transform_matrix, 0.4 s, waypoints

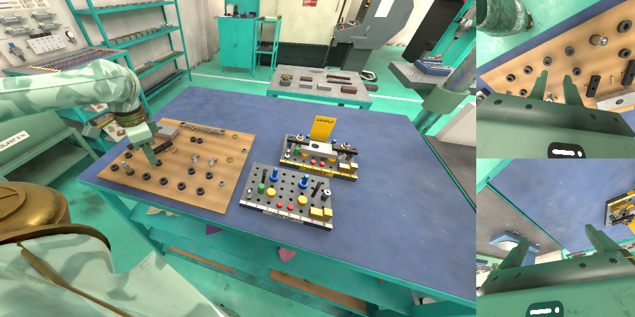R 533 -305 1059, 48 1 -87, 0 100 1, 110. L 322 450 971, 0 0 -100, 38 92 0, 32. Base. Camera 156 44 1322, 59 38 -71, 54 -84 0
right matrix: -0.875 0.001 0.485 0.533 0.004 1.000 0.006 -0.305 -0.485 0.007 -0.875 1.059; gripper: 0.110
left matrix: -0.925 0.380 -0.002 0.322 0.380 0.925 -0.003 0.450 0.001 -0.004 -1.000 0.971; gripper: 0.032
base: 0.000 0.000 0.000

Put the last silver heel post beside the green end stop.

right matrix: -0.875 0.001 0.484 0.533 0.004 1.000 0.004 -0.305 -0.484 0.006 -0.875 1.059
left matrix: -0.925 0.380 0.004 0.277 0.380 0.925 0.000 0.553 -0.004 0.002 -1.000 0.945
